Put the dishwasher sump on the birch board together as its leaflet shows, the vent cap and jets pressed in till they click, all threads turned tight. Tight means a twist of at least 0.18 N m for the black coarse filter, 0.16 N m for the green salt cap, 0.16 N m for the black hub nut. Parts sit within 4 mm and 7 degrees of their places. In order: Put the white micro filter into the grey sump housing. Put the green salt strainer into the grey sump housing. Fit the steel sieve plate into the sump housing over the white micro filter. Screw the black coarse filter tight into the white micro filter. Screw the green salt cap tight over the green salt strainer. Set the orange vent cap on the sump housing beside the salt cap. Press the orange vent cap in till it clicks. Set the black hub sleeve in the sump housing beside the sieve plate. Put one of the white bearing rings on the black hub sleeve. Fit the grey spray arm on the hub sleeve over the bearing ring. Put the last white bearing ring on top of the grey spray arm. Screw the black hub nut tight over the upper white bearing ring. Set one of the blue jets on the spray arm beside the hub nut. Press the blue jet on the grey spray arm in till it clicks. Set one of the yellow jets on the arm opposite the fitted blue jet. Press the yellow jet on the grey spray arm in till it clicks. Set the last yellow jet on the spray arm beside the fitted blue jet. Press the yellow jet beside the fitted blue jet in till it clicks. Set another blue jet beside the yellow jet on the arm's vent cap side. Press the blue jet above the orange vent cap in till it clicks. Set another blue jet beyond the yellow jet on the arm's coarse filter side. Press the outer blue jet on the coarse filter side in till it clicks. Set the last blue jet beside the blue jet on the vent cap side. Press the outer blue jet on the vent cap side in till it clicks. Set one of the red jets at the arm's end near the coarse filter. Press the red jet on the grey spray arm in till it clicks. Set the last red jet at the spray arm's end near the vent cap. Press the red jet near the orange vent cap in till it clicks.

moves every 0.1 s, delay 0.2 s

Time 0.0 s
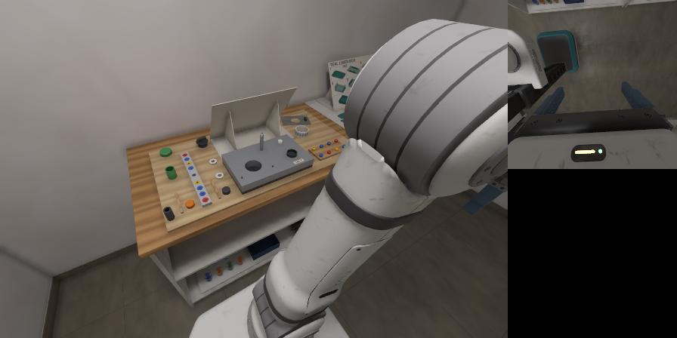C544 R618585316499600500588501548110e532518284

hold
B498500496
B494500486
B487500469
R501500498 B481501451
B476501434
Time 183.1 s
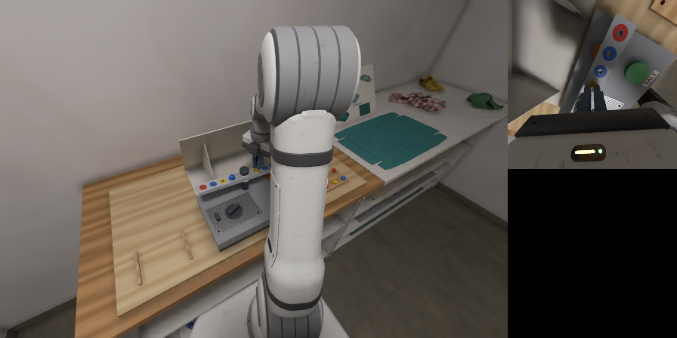C543 R503629387492600498585505448005e513522311

R499501499502500494500
R499494499503500494500
R500489499502500496500
R500488500
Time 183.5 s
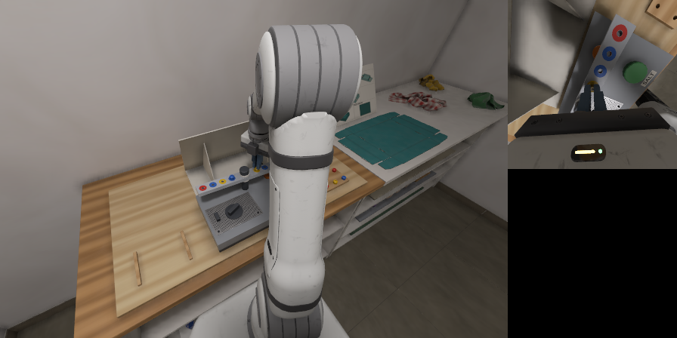C544 R503627386499600500585501448005e513521307

R500490500
R500493500
R500496500
hold
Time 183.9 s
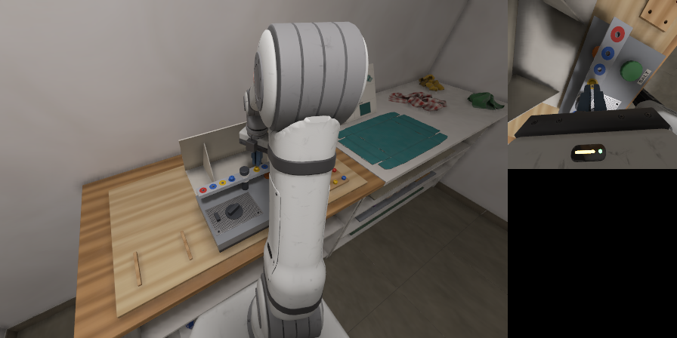C544 R503624386500600501585500448005e513520305

R500500500
hold
hold
R514497501500500500529
R529494503
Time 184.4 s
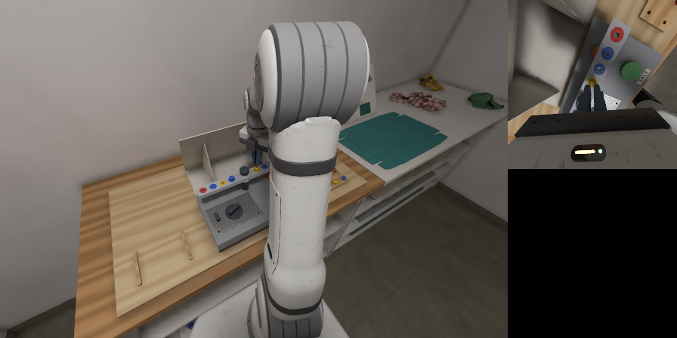C544 R503623386500600501585500448005e513520305

R543492505
R550493506
R554496507
R556500506
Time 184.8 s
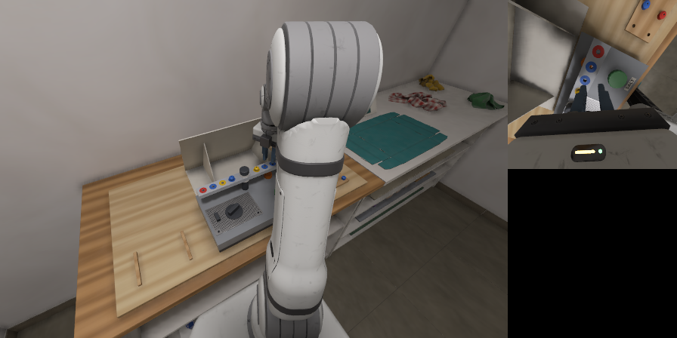C544 R519620388499600501585501448030e517520305

R555505506
R554510506
R553516506
R552520506
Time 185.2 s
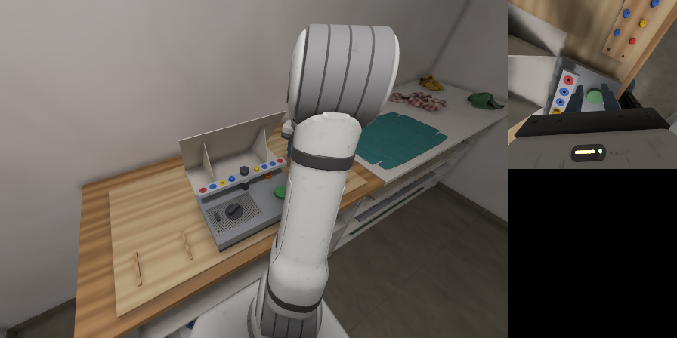C544 R540621390499600501585501448034e522521308

R549525506
R547529506
R544533505
R542535504
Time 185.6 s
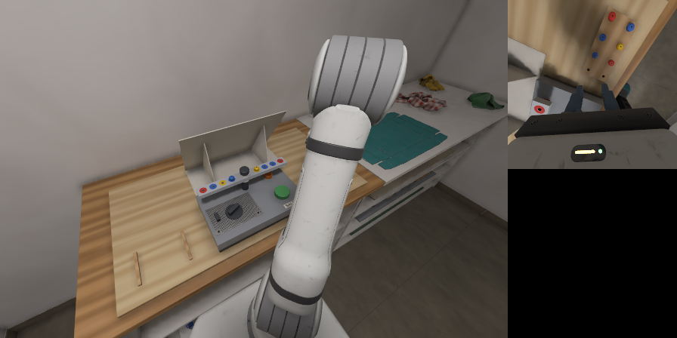C544 R561631393499600500585501448034e531525316

R538533504
R533529504
R523521503
R514514502
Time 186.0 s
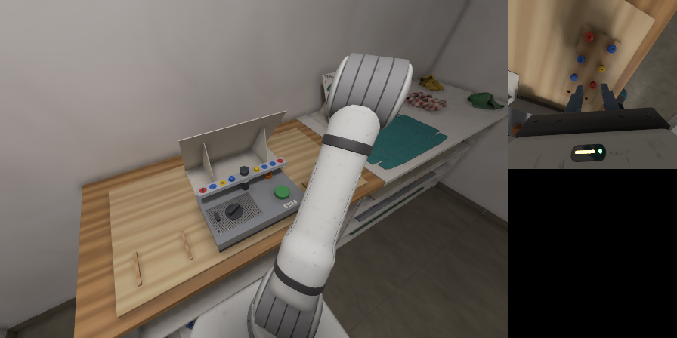C544 R579645395499600500585501448034e541532326

R508507501
R505504500499500499500
R503502500
R501501500
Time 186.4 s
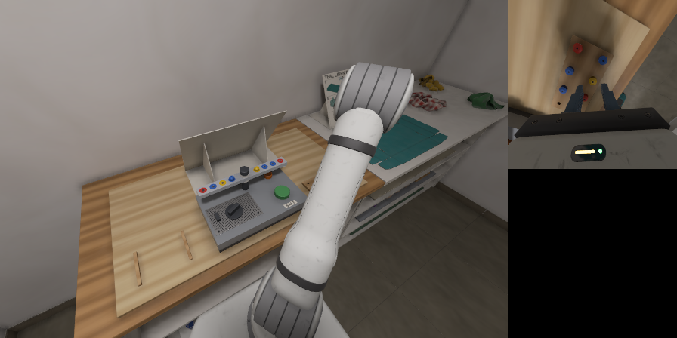C544 R585650395499600501585501448034e547537330

hold
R500500500
hold
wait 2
R499509501
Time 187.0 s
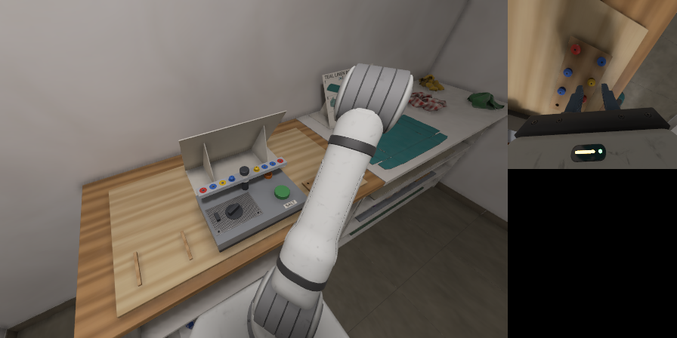C544 R585651395500600500585500448034e547537331

R499518502501501501500
R500521502
R500517500500500500474
R500510500
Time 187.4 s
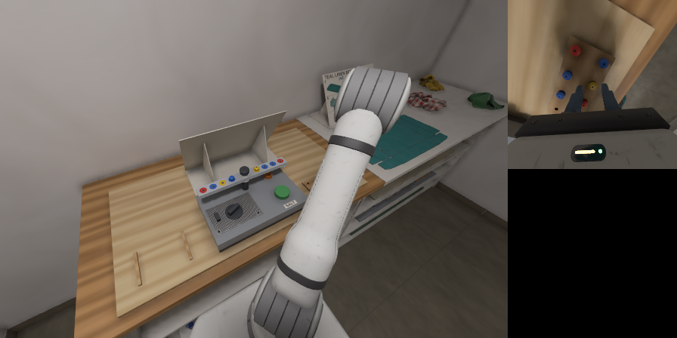C544 R585657396499600500585501447034e549540333

hold
hold
R500500500
hold
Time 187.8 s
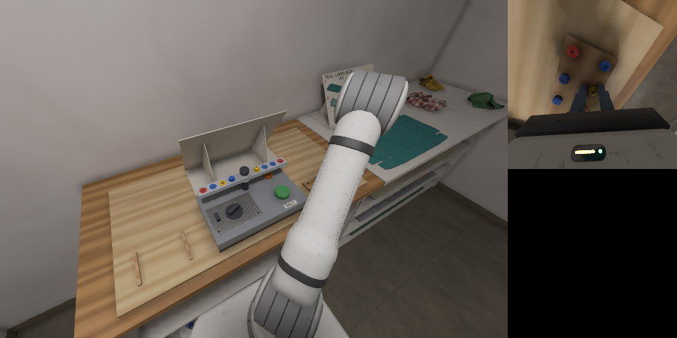C544 R585660396499600500585501448018e549541335

hold
hold
R499490500
R496481499
R484480495
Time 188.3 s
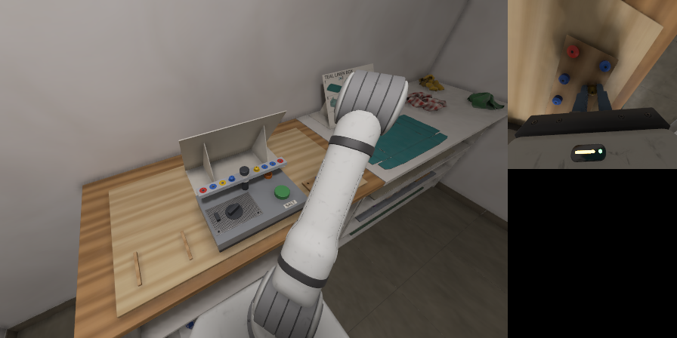C544 R585658396499600500585501448017e549540334

R472484491
R460485488
R452484486
R449483484
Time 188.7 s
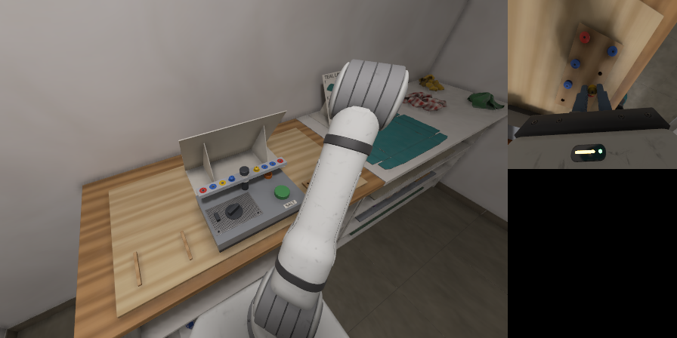C544 R574651393500600500585500447017e541533328

R449482484
R449482484
R448482485
R448483485
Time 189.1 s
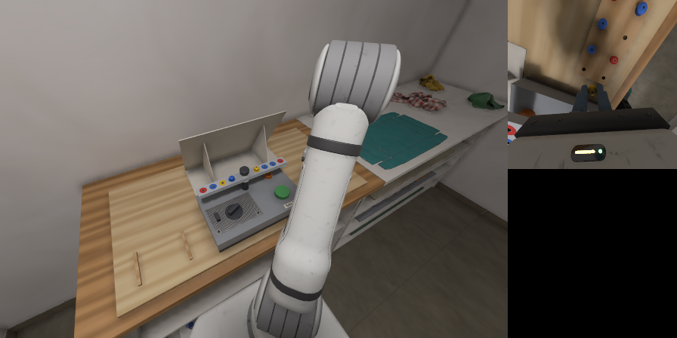C544 R552643386500600500585500447017e529525318

R448483484
R448483484
R448483484
R448485483
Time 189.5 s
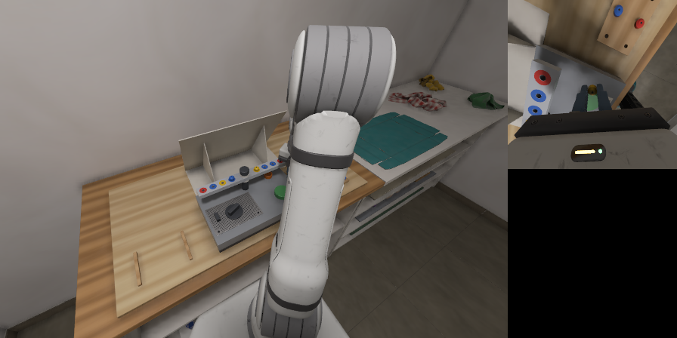C544 R530636379501600500585500447017e520520306

R448486483
R448487483
R448488482
R447488484
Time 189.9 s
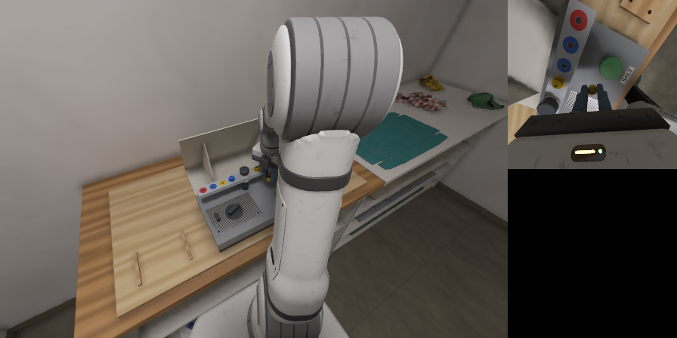C544 R508630372501600500585500447017e514518296

R446488488
R448489496
R452491503499499502500
R464494506
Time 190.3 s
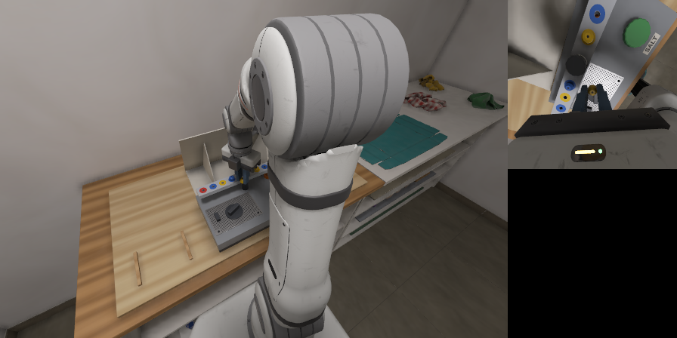C544 R485625367501600501585499447017e511517292

R477496506500500501500
R487497504
R493498503
R496499502
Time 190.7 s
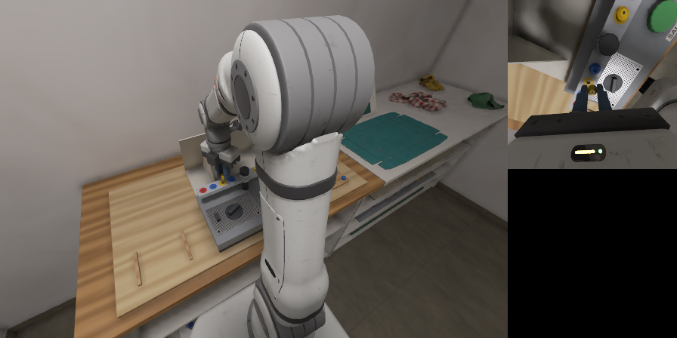C544 R474623369500600500585500448017e508518296

R497500502
hold
hold
hold
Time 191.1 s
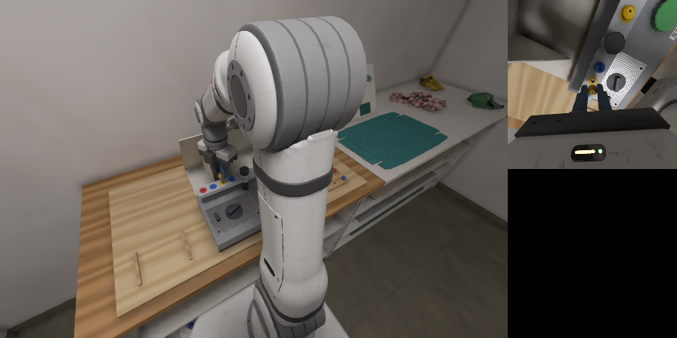C544 R473622370500600500585500448017e507518296

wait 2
R501506500
R502513500500500499500
R502515500
R501512500501500500500
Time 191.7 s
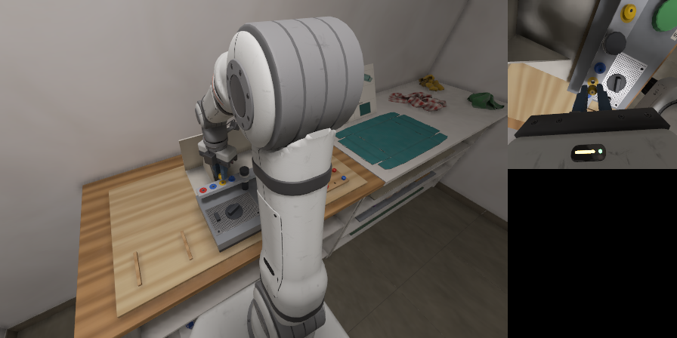C544 R473624370500600500585500448017e507519297

R500509500501500500500
R500508500
R500506500
R500502500500500500510
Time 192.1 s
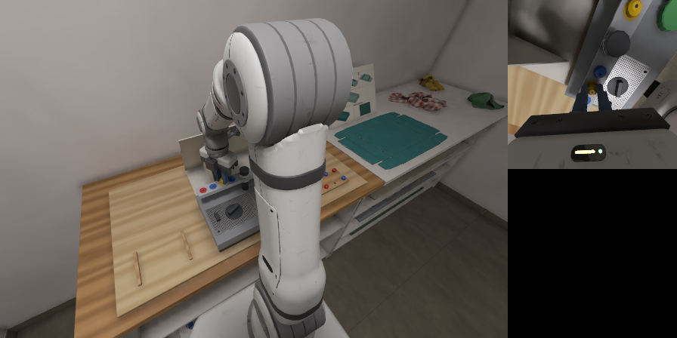C544 R473630370500600501585500448017e506519300

R500499500500500500506
hold
R500500500
hold
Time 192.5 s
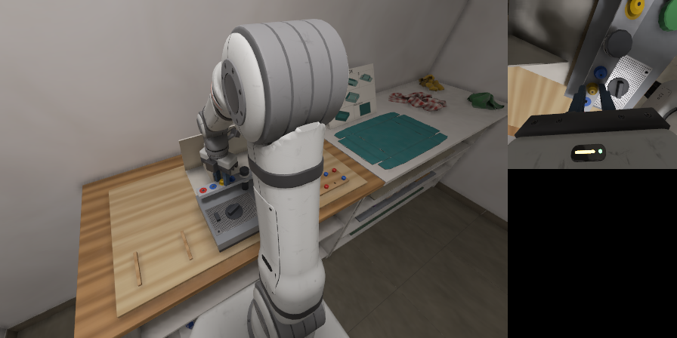C544 R473630370501600501585500448026e506519300

hold
R500499500
R500493500
R500487500
R501489500
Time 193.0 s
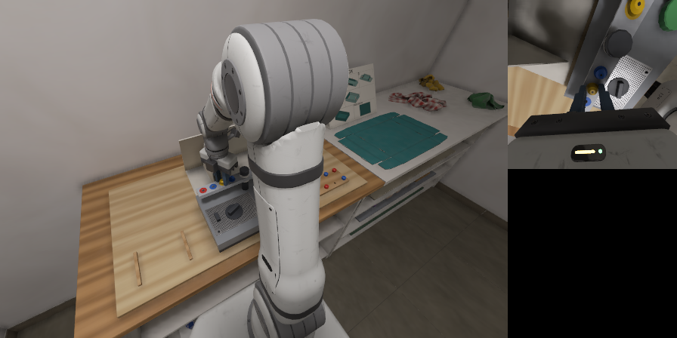C544 R473630370501600501585500448023e506519300

R500495500
hold
hold
R500500500500500500485
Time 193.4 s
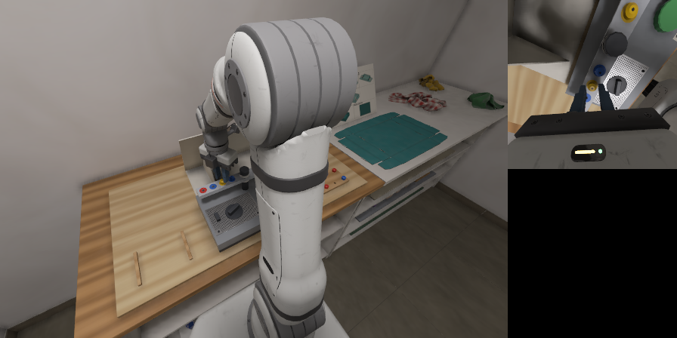C544 R473626370500600501585500448023e507519298

hold
hold
hold
hold
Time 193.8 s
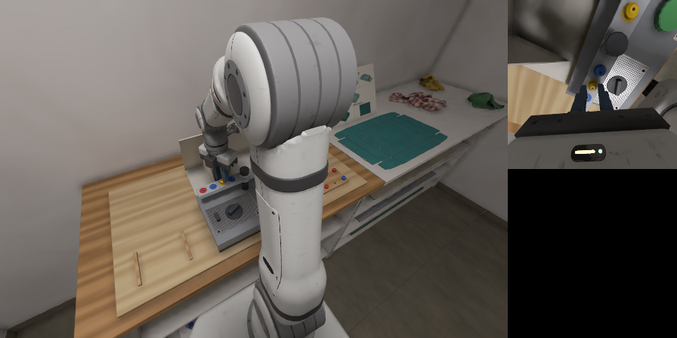C544 R473626370501600501585500448011e507519298

hold
hold
R500503500501500498500
R500507500502500497500
R499509499502500496500
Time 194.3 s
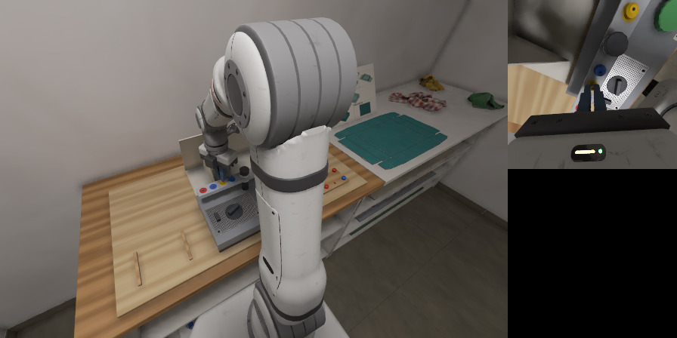C544 R473627370501600501585500448005e506519298

R500511500503500496500
R500515500502500496500
R501519499501500496500
R501519500500500497500
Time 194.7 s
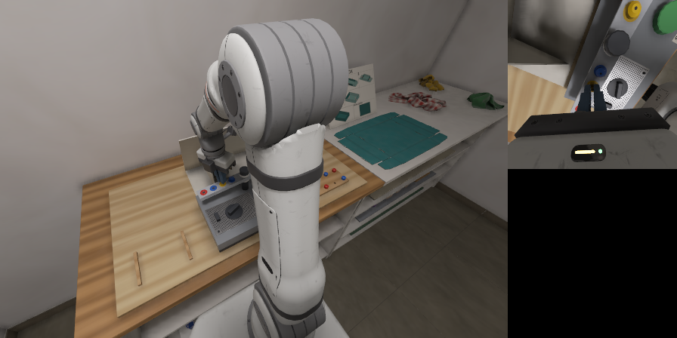C543 R473629371507600506585497448005e504519300

hold
hold
R501516500
R502508500497500503500
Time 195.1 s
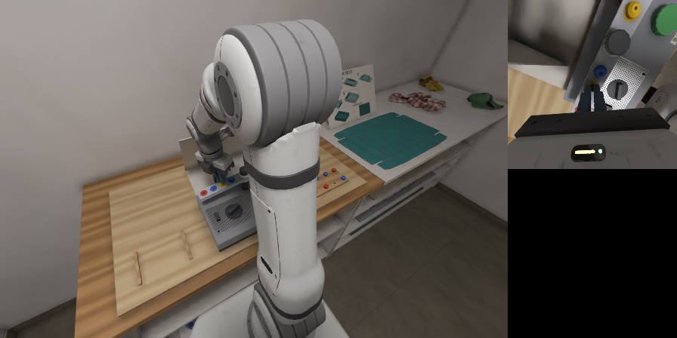C543 R473630371510599507585496448005e504519300

R502499500495500506500
R502492499495500506500
R501488499497500505500
R500486500499500503500
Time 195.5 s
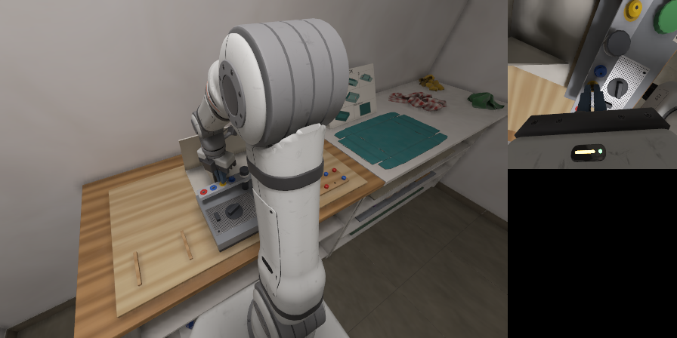C544 R473628370503600502585498448005e506519298

R500488500
R500493501
R500496500
hold
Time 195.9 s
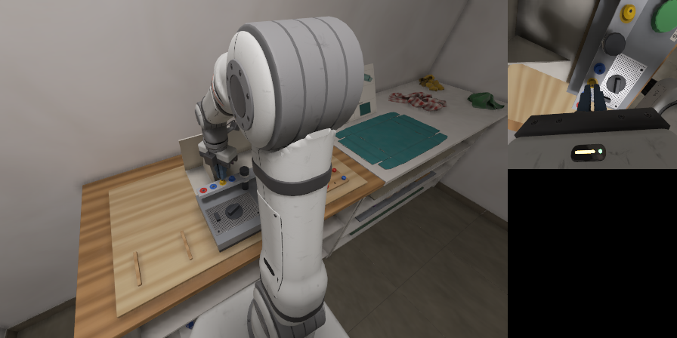C544 R473624370500600501585500448005e507519297

hold
hold
R513495505500500500529
R527490510
